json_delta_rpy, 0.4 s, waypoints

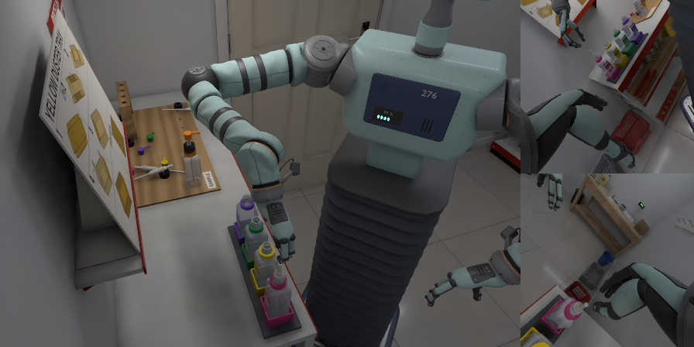R 449 -133 256, -1 0 -100, 68 74 -1, 17, tips 13 24 104, 18 54 106, 4 54 106. L 337 211 182, 0 0 -100, -50 87 0, 81, tips 13 10 103, 18 -89 104, 3 -90 105. Base. Camera 906 49 879, -68 -35 -65, -47 89 1

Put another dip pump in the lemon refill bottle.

{"right": {"position": {"x": 1.7, "y": 2.4, "z": -0.5}, "rotation": {"roll": -0.2, "pitch": 0.1, "yaw": 0.0}, "grip": 0.21, "index": {"index_x": 0.0, "index_y": 0.1, "index_z": 0.0}, "middle": {"middle_x": 0.0, "middle_y": -0.6, "middle_z": 0.0}}, "left": {"position": {"x": 1.8, "y": 2.5, "z": -0.9}}, "base": {"forward": -23.6, "left": -25.3, "turn_left": 0.0}}
